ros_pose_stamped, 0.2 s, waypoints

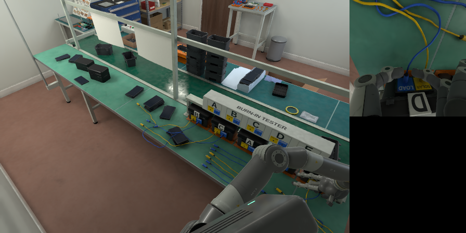R -226 -666 802, 15 -19 -97, 99 6 14, 17, tips 0 -21 158, 30 124 158, 0 19 160, -30 124 157. Base. Camera -42 220 1868, 49 -55 -68, -76 -65 -3
pose: {position: {x: -0.2257, y: -0.6662, z: 0.8022}, orientation: {x: 0.686, y: 0.717, z: -0.018, w: 0.121}}
gripper: {position: 0.0167}
thumb: {thumb_x: 0.0000, thumb_y: -0.0211, thumb_z: 0.1579}
index: {index_x: 0.0303, index_y: 0.1241, index_z: 0.1576}
middle: {middle_x: 0.0000, middle_y: 0.0188, middle_z: 0.1599}
ring: {ring_x: -0.0303, ring_y: 0.1242, ring_z: 0.1569}
base: {forward: 0.0000, left: 0.0000, turn_left: 0.000}

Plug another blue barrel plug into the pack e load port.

pose: {position: {x: -0.2009, y: -0.6184, z: 0.8322}, orientation: {x: 0.686, y: 0.718, z: -0.018, w: 0.121}}
gripper: {position: 0.0173}
thumb: {thumb_x: 0.0000, thumb_y: -0.0208, thumb_z: 0.1580}
index: {index_x: 0.0303, index_y: 0.1243, index_z: 0.1571}
middle: {middle_x: 0.0000, middle_y: 0.0187, middle_z: 0.1600}
ring: {ring_x: -0.0303, ring_y: 0.1246, ring_z: 0.1566}
